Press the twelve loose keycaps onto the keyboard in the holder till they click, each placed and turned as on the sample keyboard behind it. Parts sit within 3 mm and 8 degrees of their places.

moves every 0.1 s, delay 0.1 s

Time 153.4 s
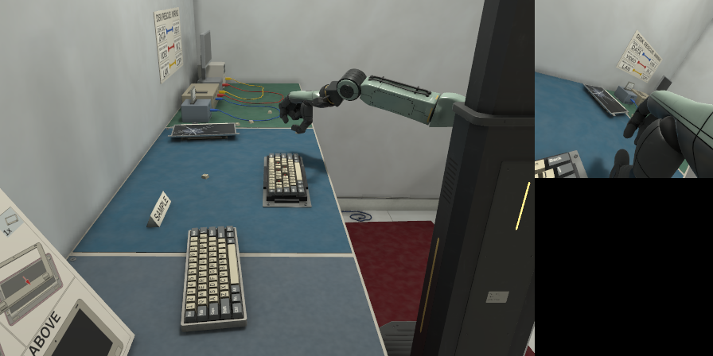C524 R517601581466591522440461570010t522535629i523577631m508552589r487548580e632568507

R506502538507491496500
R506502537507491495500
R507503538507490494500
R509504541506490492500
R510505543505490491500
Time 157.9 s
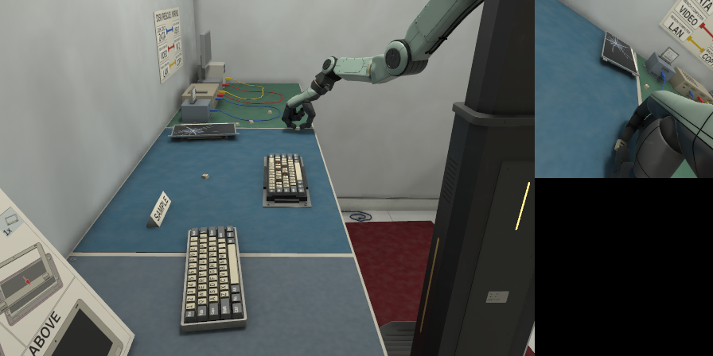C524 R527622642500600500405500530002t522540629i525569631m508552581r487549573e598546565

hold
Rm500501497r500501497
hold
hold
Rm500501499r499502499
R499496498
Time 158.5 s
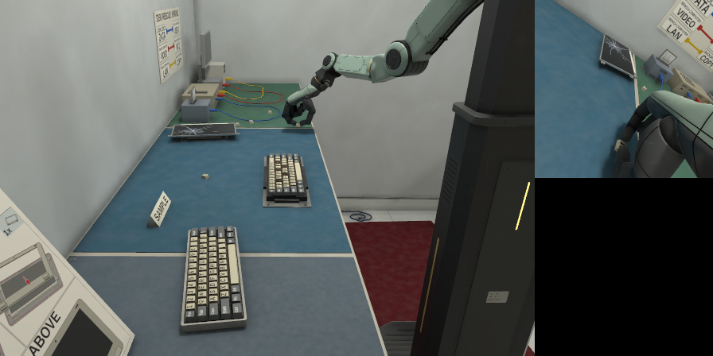C524 R527620642500600500405500530002t522540629i525569631m508553576r487550568e598547564

R498487495500502500500
R496482489501504501500
R493482481503507503500
R491484475505508504500
R491485473506509506500
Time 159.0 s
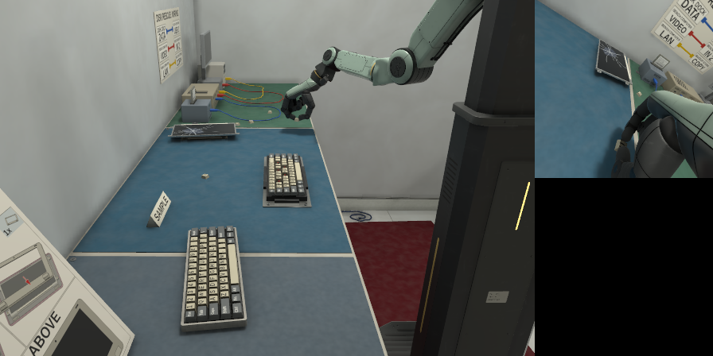C524 R525611636497600504407496538003t522540629i525569631m508554575r486552568e602555552

R490487469507510509500
R490491465509512512500
R491492462509512514500
R491494460508512515500
R491495459506513516500
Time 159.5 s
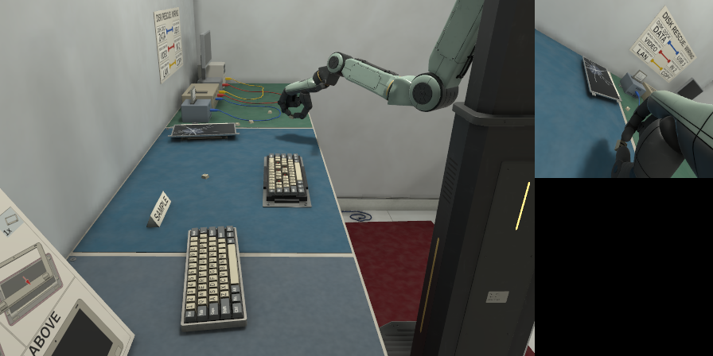C524 R520605621482597519419475552003t522540629i525569631m508554575r486552568e611565531

R491497461503512514500
R491498464499511510500
R491499465496510507500
R491500465494510506500
R492500464493511505500
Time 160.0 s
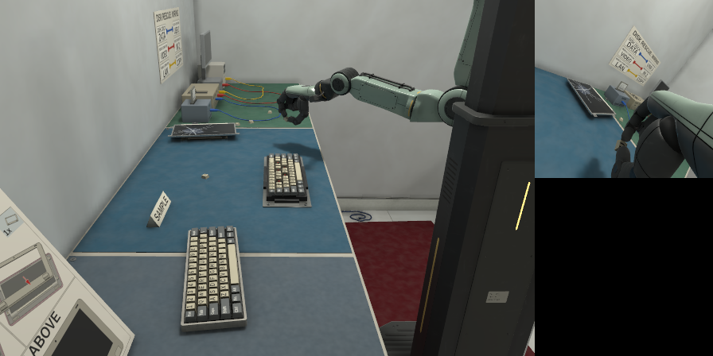C524 R515602600467590527440458568003t522540629i525569631m508554575r486552568e623568513

R493500462492512505500
R493501461491512505500
R492503456490514504500
R492504451488516503500
R493504453487515499500
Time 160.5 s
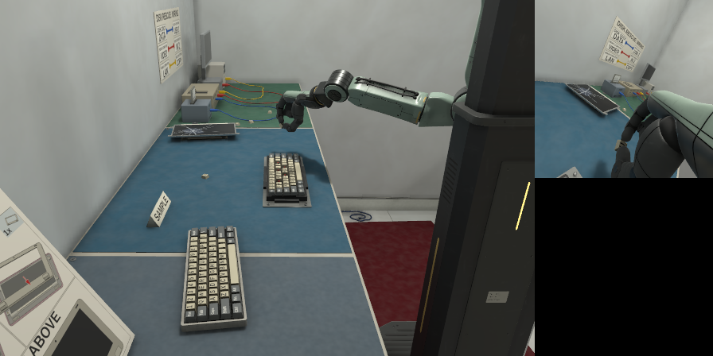C524 R511602575464591521466466588003t522540629i525569631m508554575r486552568e626568510

R493506459487514493500t502506497
R493507462486513489500
R494509461487514486500
R494512460488515483500
R495515460489515484500
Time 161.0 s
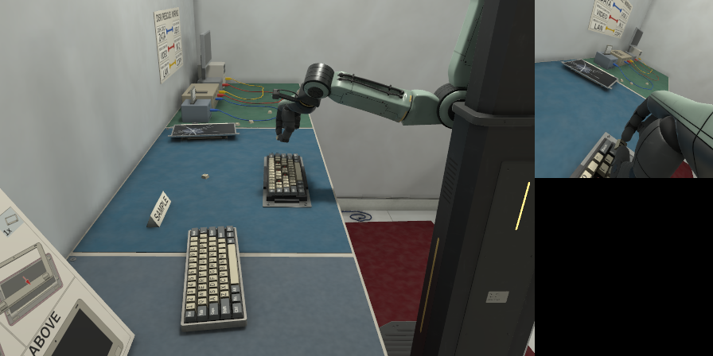C524 R509604554480598509488488598003t523540629i525569631m508554575r486552568e613567510

R496519461492514487500
R498521470495511491500
R499519483497506496500
R500514493
hold
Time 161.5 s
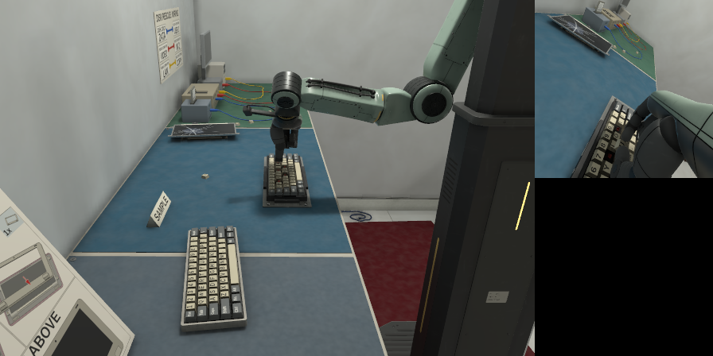C524 R508614536500600501509499600003t523540629i525569631m508554575r486552568e596563508

R500502500
hold
hold
R500507499500502500500t500505498
R500513499500503500500t500504498i500496498m500500501
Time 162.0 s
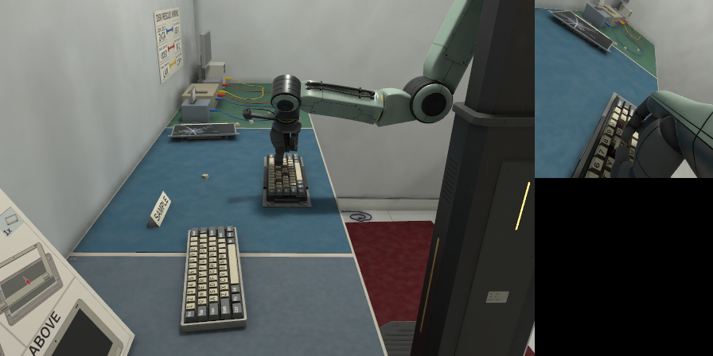C524 R508615536500600500509500600003t523540629i525569631m508554575r486552568e596563508

R499513500
R499510500m500500502r500500501
R500507500m500499502r500499501
R500505500r500499502
R500503500t501503498
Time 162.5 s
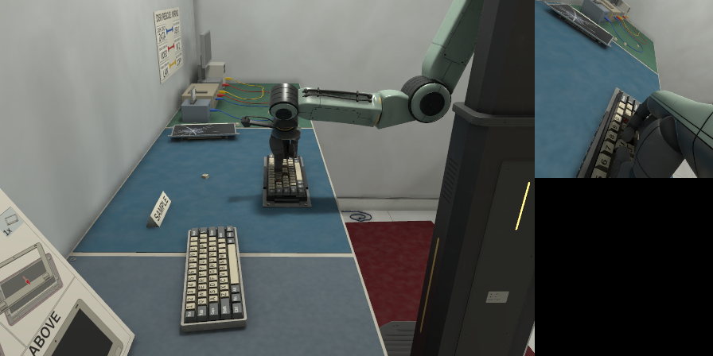C524 R508621535500600500512500599003t523540629i524569631m508554577r486551568e595563508

Ri501497499m500500501
hold
Rm500500501r500500501
Rt500503499i500498499
Rt500501500i500499500r501500500
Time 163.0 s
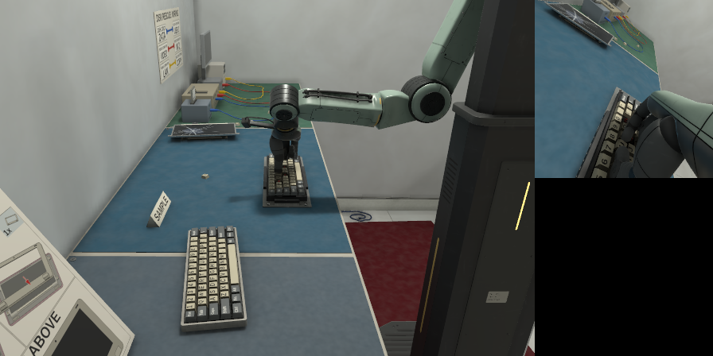C524 R508621535500600500512500599003t523539629i525569630m508553579r486551570e595563508

R500502499t500499500i500501500m500500499r500500499
hold
Rt500498500i500502500
hold
Rt500498500
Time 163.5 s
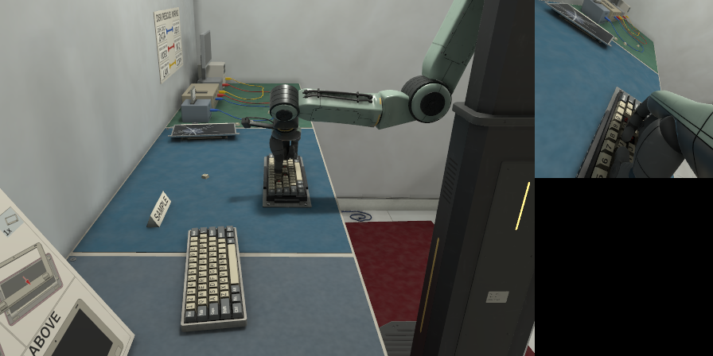C524 R508621535500600500512500599004t523538629i525570630m508553578r486551570e595563507

hold
R500501500i499502501
R500498499
R500497499
R500498500t500502500i500502500m500499504r500499503
Rm500500507r500499506
Rt499502500i500501500m500500507r501498507
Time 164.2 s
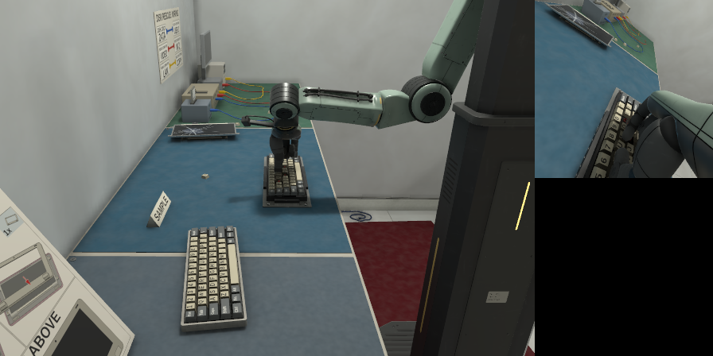C524 R508620535500600500512500599006t523537629i524572631m508553579r486550570e595563507

Rt499502500m500500506r501499506
Ri500498500m500500505r500499504
R500501499t500504500i501495500
R500501498t500504500r500500501
R500501498t500504500i500495500
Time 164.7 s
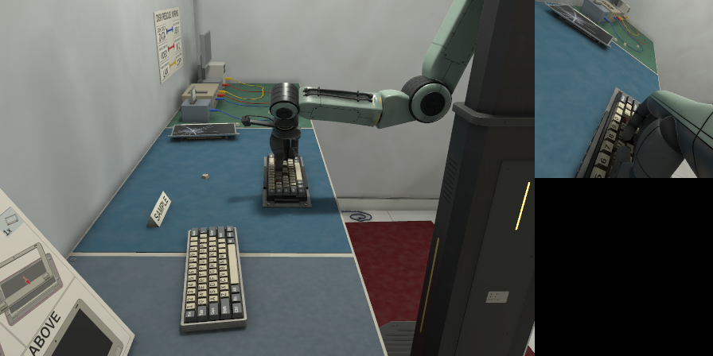C524 R508620535500600500512500599001t522541629i525570631m508553589r486548579e595563507

R500501498t500503500i500495500
Rt500503500i500495500
Rt500504500i501496500
R500502500t500504500
R500503500t500504500
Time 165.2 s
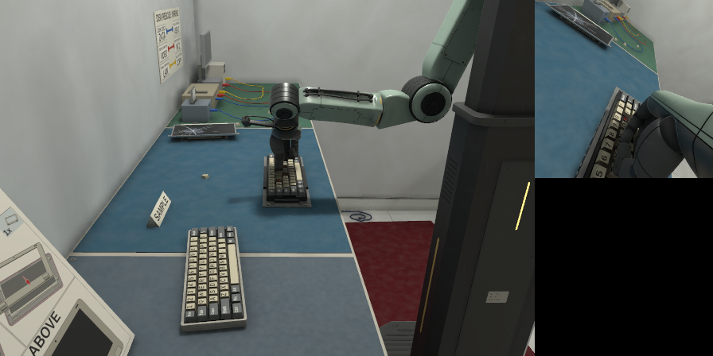C524 R508620534500600500512500599000t522546629i525564631m508553589r487548579e595563507

R500505500t500501499i500497499
R500507500t500502498i500497498m500500497r500500497
R501507500500498500500m500500496r500500496
R501507500500496499500m500500496
R501507499t501504499i501496499m500500496r500501497
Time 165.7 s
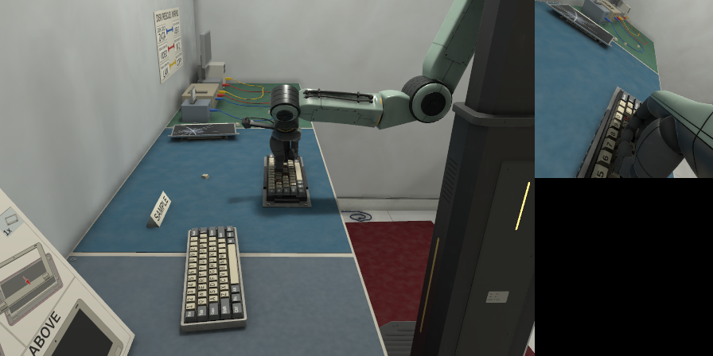C524 R508621534500600501511500599000t522548628i525562630m508553587r487549577e595563507

R501508499t501505498i501495498m500500496r500500497
R501512499m500500496r500500497
R501515499m500500496r500501497
R501514499m500500496r500501497
R501514499499499499500m500500497r500501497
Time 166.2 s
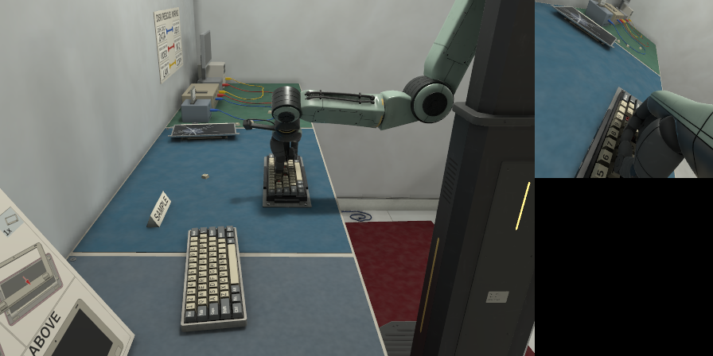C524 R508621535499600501509499600000t522548627i526562628m508553580r487549572e596563507

Rm500501497r500501497
hold
R501512498r500501499
R501503498t501500500i500500501m500499503r500500502
R501491498t500493502i498509502m500500507r500499506
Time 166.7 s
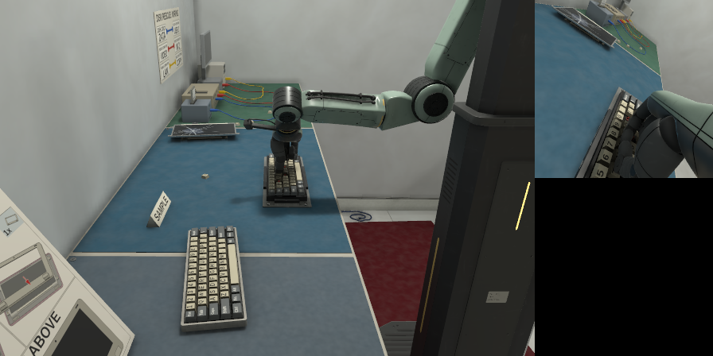C524 R508621534499600501508499600000t522548627i526562629m508554576r487551568e596563507

R499477499t500487503i498514501m500499512r500500508
R498466500500498500500t500489501i498513501m500499510r500499507
R495458500500496501500r500499506
R490454501501493503500r500498504
R483454501503488509500r500499502
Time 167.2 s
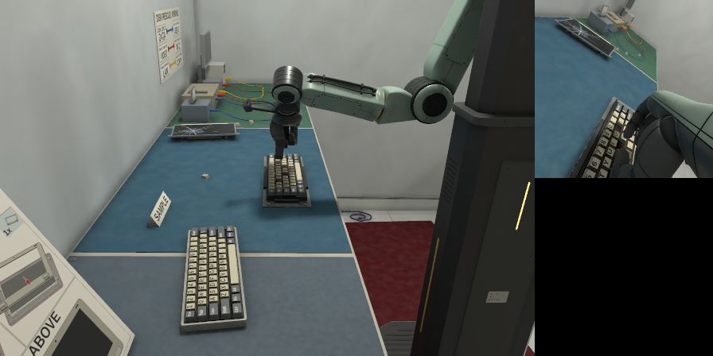C524 R507604534498600500503500600010t522535629i523577631m508552589r487549579e595563507

R478458501505484514500
R474464501507480518500
R470471501509477518500
R462479501509474512500
R455485501509471505500
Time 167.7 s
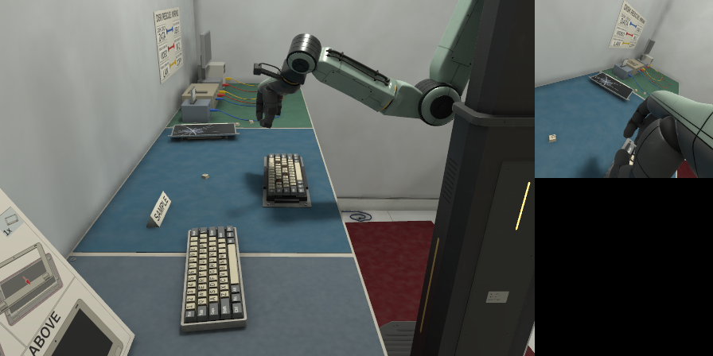C524 R491583535471596506469485594011t522535629i523578631m508552589r487548580e601565508

R451490502510470502500
R452496502510470501500
R456500502509472501500
R462503501508476500500
R473504501506482501500
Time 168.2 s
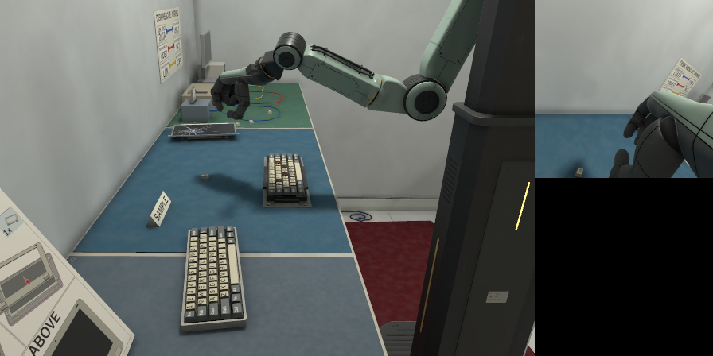C524 R466580535468594505426471560011t522535629i523578631m508552589r487548580e590561512

R482504501504488501500
R491503500
hold
hold
hold
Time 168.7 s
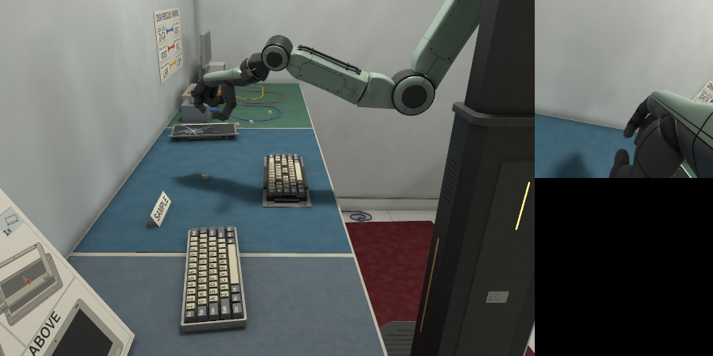C524 R459581535467594506418468547011t522535629i523578631m508552589r487548580e588560513

hold
R500505500e500504500
R500512500e500510500
R500519500e500516500
R500524500e500519500
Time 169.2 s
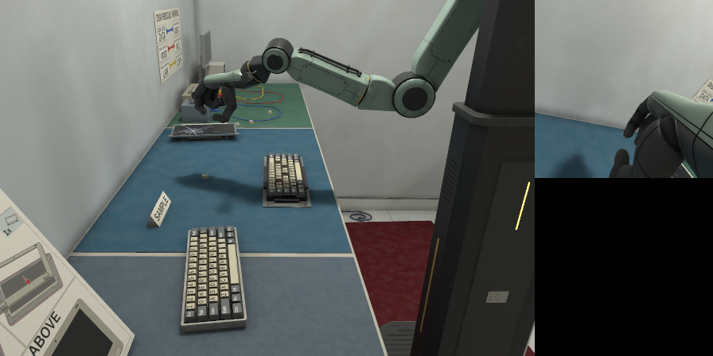C524 R459583535466594505418468547011t522535629i523578631m508552589r487548580e588562513

R500525500e501520500
R500523500e500520500
R500522500e500520500
R500521500e500520500
R500519500e499520500
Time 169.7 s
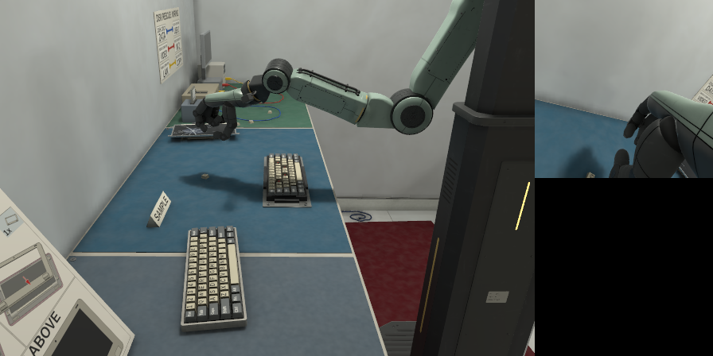C524 R459597535467594505418468547011t522535629i523578631m508552589r487548580e589575513

R500520500e499520500
R500521500e500520500
R500521500e500520500
R500519500e499520501
R500515500e498520501
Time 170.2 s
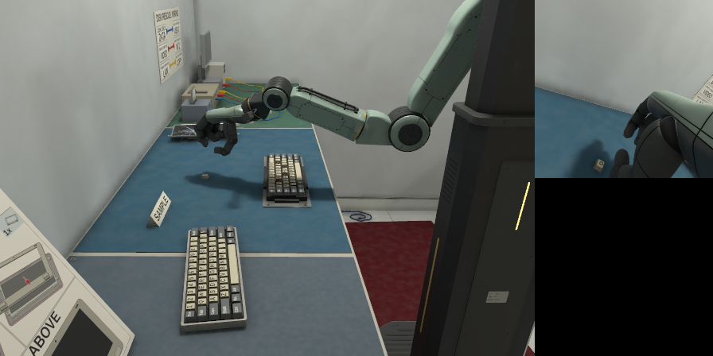C524 R459608535466594505418468547011t522535629i523578631m508552589r487548580e588587513

R500509500e498512501
hold
hold
hold
hold
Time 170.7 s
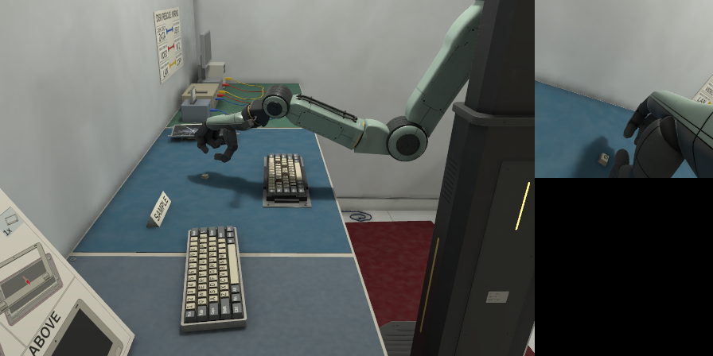C524 R459610535466594505418468547011t522535629i523578631m508552589r487548580e588590513

R494509502499499494500
R489515503498499488500
R486516503497500485500
R488518502497500484500
R491518502498499485500
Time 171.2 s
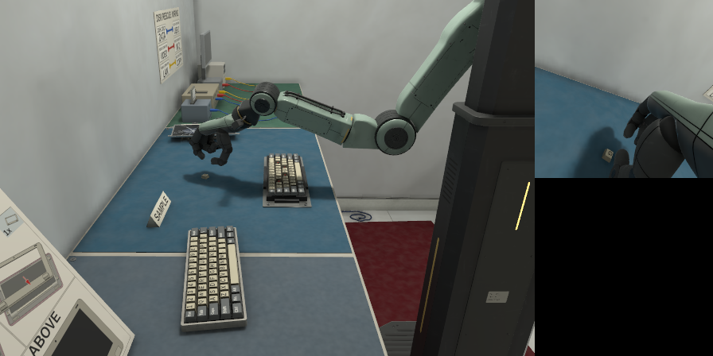C524 R455617536484599502413485548011t522535629i523578631m508552589r487548580e575583515

R495519502498499487500
R497517501499500492500
R499515500
R500511500
R501507500
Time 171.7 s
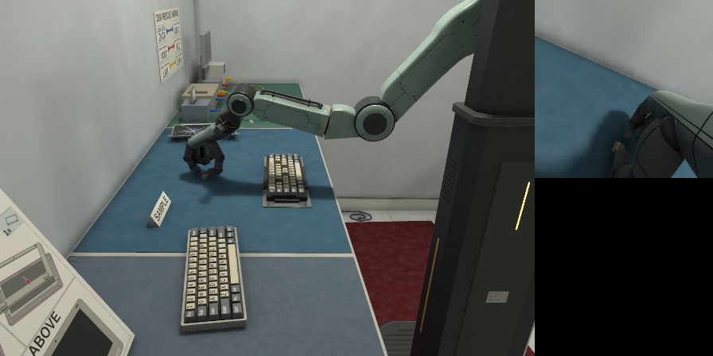C524 R454626536501600500412500547011t522535629i523578631m508552589r487548580e568578516

hold
hold
hold
Rt500503500i501496500
Rt500505500i501495500
Ri501495500
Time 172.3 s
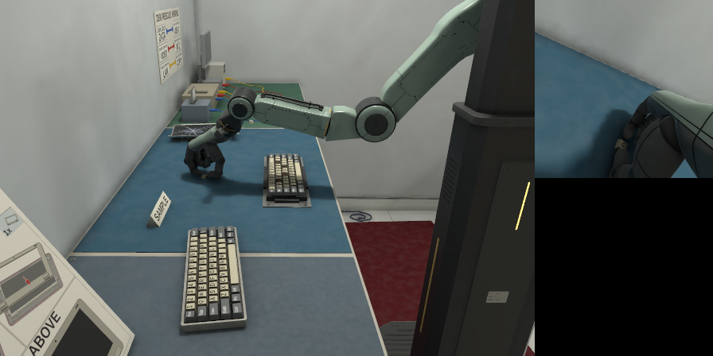C524 R454627536500600500412500547006t522538629i524574631m508552589r487548580e568578516

Ri500495500
Ri500495500
Rt500501500i501495500
Rt500498500i500499500
Rt500501498i500498498m500500499r500500499
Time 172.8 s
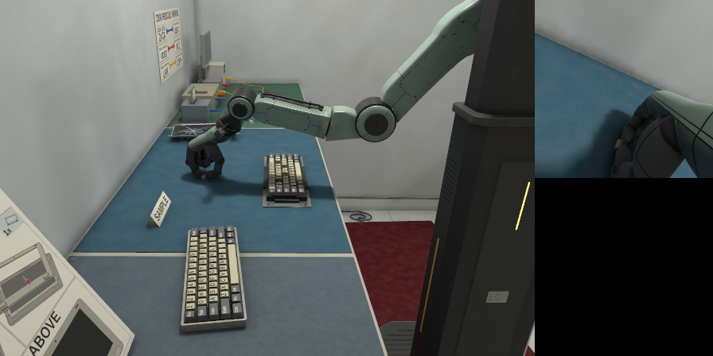C524 R454627536500600500412500547002t522539629i525569631m508552589r487548580e568578516

Rt500504497i500497497m500500496r500500496
Rt500506498i501494498
R500499500i501494498m500500496r500500496
R500496500m500500496r500500497
R500490500t501506498m500500496r500500497
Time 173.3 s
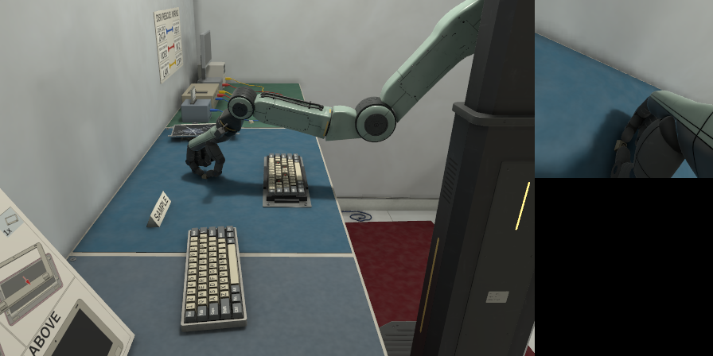C524 R454626536500600500412500547002t522539629i524568631m508552585r487548575e568578516

R500483500m500500496r500500497
R500484500m500500496r500501497
Rm500500496r500501497
R500500500
Rm500501498r500501497
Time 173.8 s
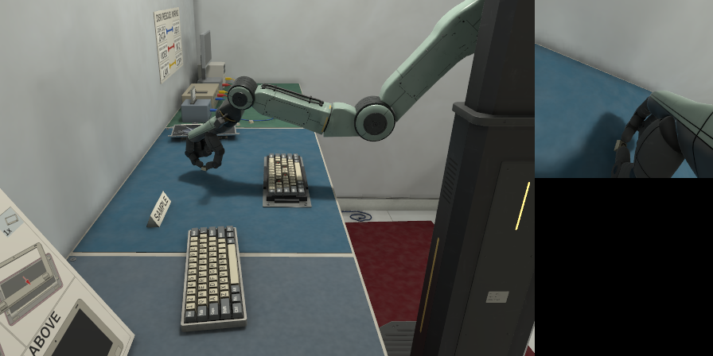C524 R454620536500600500412500547002t522539629i524568631m508552578r487549570e567578516

hold
R500495500
R501485500m500501499r499502499
R506471499
R515459497500500501500
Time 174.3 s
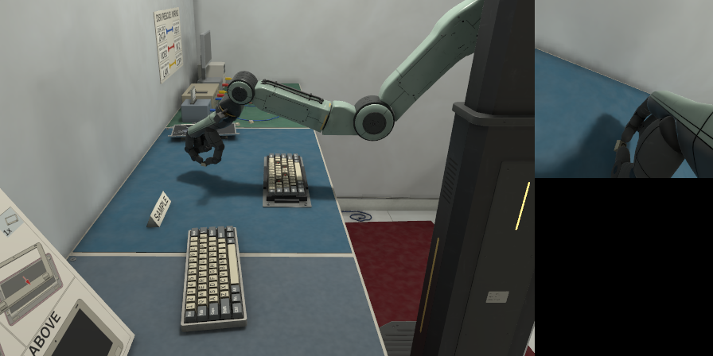C524 R454615536500600500412500547003t522539629i524568631m508554576r486552567e567577516

R524459496500500504500
R530470495501500508500
R532479495502500510500
R535484494502500511500
R541489493502500512500
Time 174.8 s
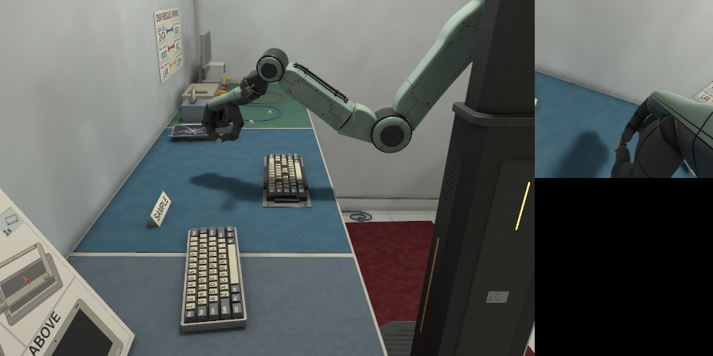C524 R470595534483599503413484547003t522539629i524568631m508554576r486552567e583587514

R545494492502500513500
R544499493502500513500
R541503493502500513500
R535504494501500511500
R526504496501500506500
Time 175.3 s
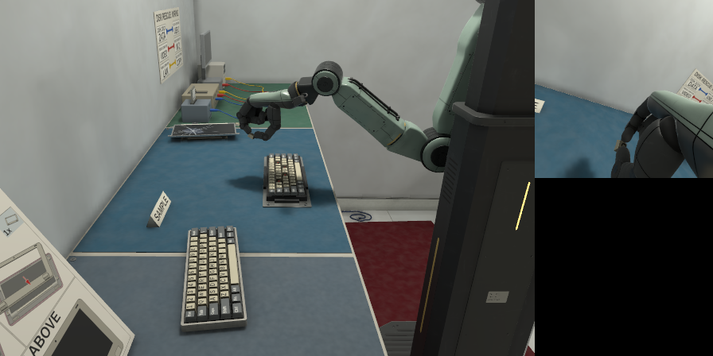C524 R490593531461592506419463546003t522539629i524568631m508554576r486552567e610597511

R515504498
R506504499
hold
hold
hold
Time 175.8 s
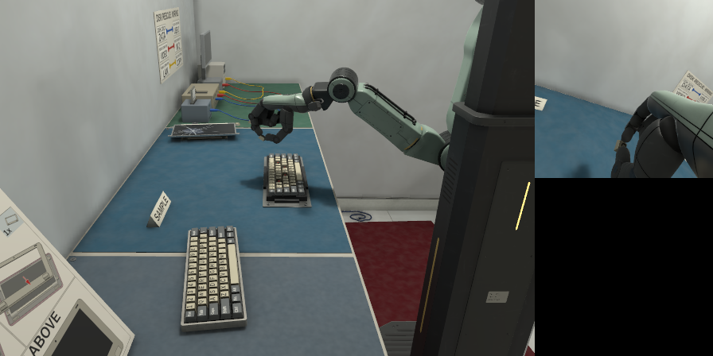C524 R496594530458591507421460546003t522539629i524568631m508554576r486552567e621598510

B502500500
B507500500
B515500500
B524500500
B532500500
B539500500
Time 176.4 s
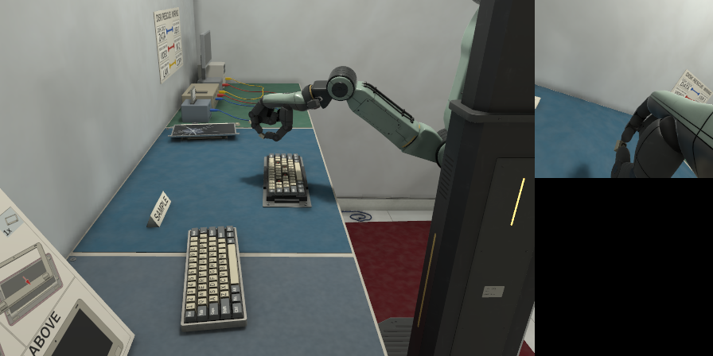C524 R496594536458591507421460546003t522539629i524568631m508554576r486552567e620598516

B546500500
B551500500
B555500500
B558500500
B560500500
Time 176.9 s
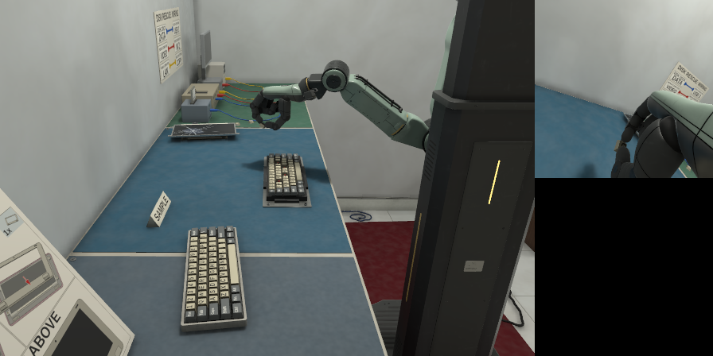C524 R495594566458591507421460546003t522539629i524568631m508554576r486552567e620598549

B561500500
B560500500
B557500500
B554500500
B550500499
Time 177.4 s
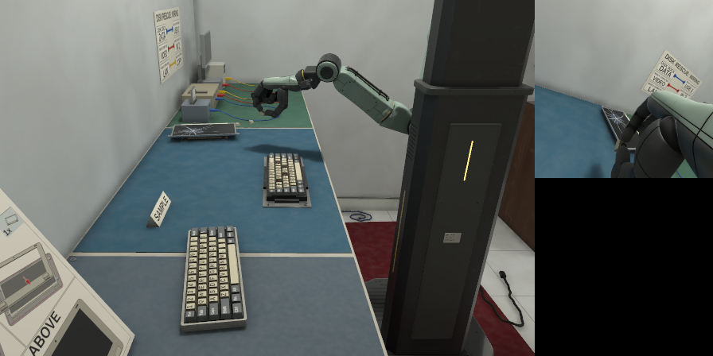C524 R494594599458591506421460546003t522539629i524568631m508554576r486552567e619598581

B544500499
B537500500
Rt502507497i501495498 B530500500
B522500500
B514500500
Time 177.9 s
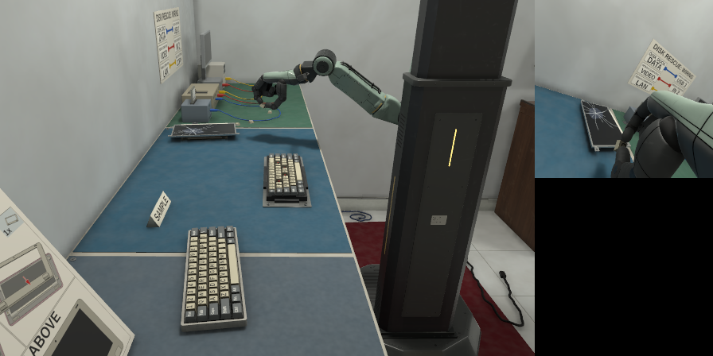C524 R494594619458591506421460546003t522539629i524568631m508554576r486552567e619598598

hold
B501500505
B499500515
B500500527
R500501500 B500500536
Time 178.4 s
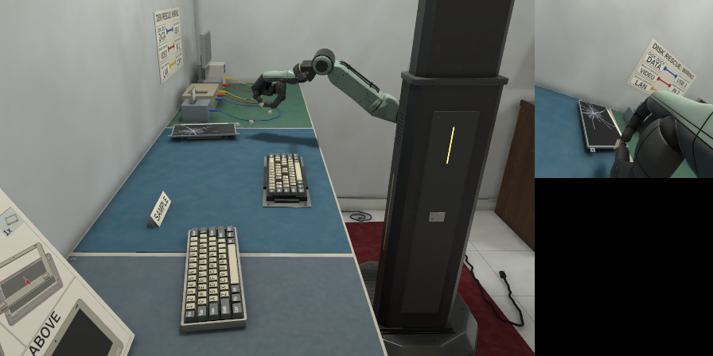C524 R493594618458591505419460544002t523540629i524569632m508554576r486552567e618598601

B500500544
R500501499 B500500551
R500501498 B500500557
B500500560
B500500561
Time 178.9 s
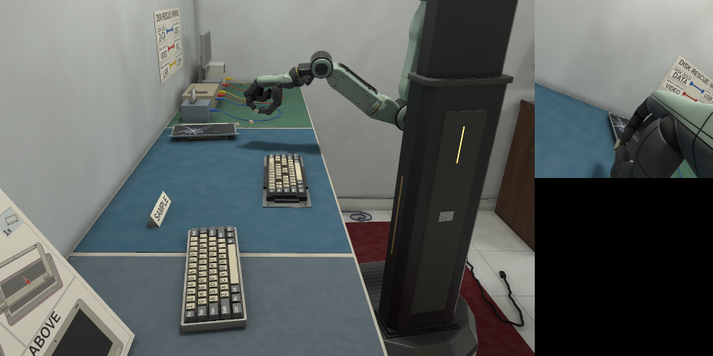C524 R489594595458591498413460529002t523540629i524569632m508554576r486552567e615598600

B500500562
B500500559
B500500554
B500500548
B500500541
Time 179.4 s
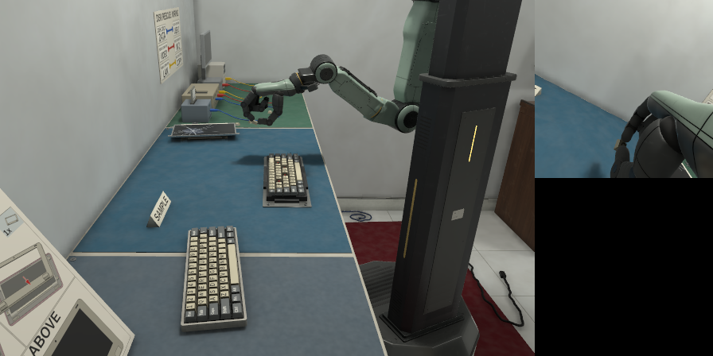C524 R489594563459591489409460509002t523540629i524569632m508554576r486552567e611598596

B500500532
B500500521
R500501501 B500500510
hold
R500501501
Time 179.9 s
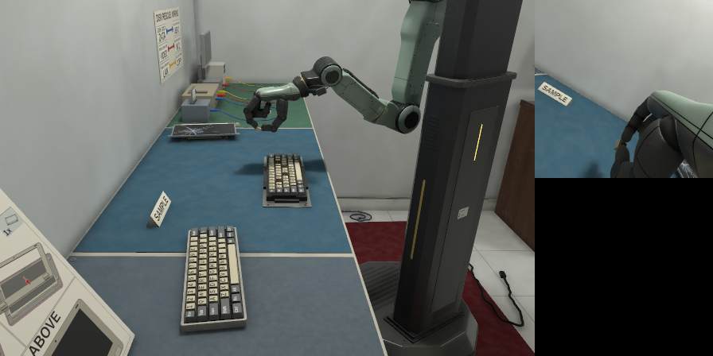C524 R492594548461591485408460499002t523540629i524569632m508554576r486552567e610598595

hold
hold
R500501499500499500500
R502498497502495499500
R504495494506490498500
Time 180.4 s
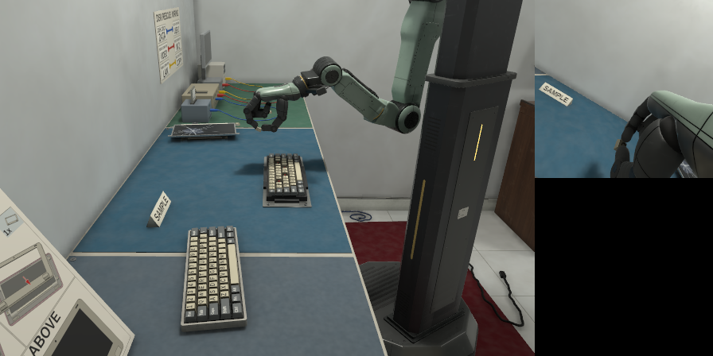C524 R492594548462591485408461496002t523540629i524569632m508554576r486552567e609598594

R506498490509484492500
R507504487512479486500
R507507485512476484500
R508510484511475485500t500506497i501494496
R511512484508472491500
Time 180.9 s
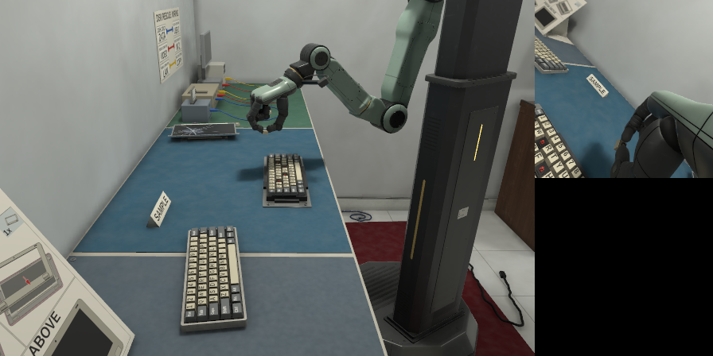C524 R496595542484598493411482459002t523540629i524569632m508554576r486552567e597596590

R513514483505469497500
R515516483503468499500
R515518483502468499500
R514520483502469498500
R513522483503469496500
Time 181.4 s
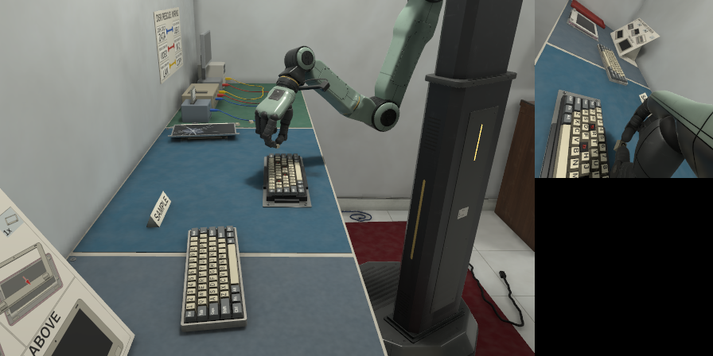C524 R505604532492600496454493412003t523539629i524568631m508554576r486552567e589594588

R512522485504471495500
R511522487503475495500
R508520491502483496500
R505516495501491498500
R502508498500496500500
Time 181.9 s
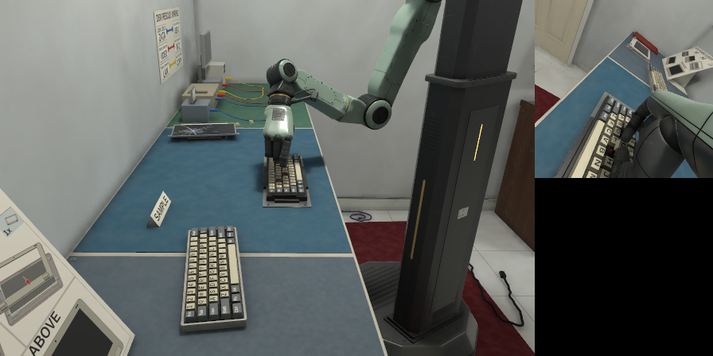C524 R510614526500600500491500400003t523539629i524568631m508554576r486552567e583592585

hold
hold
R500507499500498500500
R500512499500497500500t501505498i501496498
R499512500
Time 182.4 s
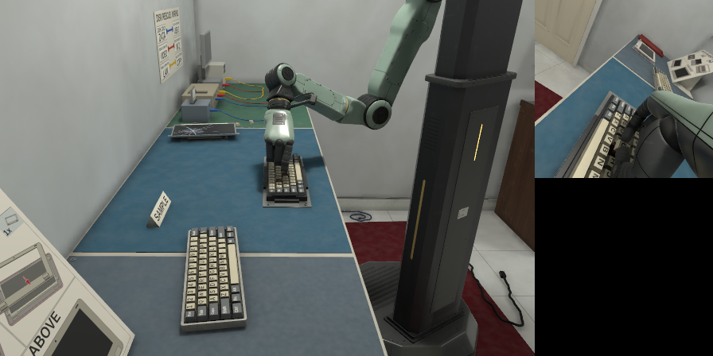C524 R511617526500600500495500400003t523539629i524568631m508554576r486552567e583592585

R500510500m500500501r500499501
R500507500t500504498
R500505500m500499502r501499502
Ri500497498m500499502
Ri500497499r500500502
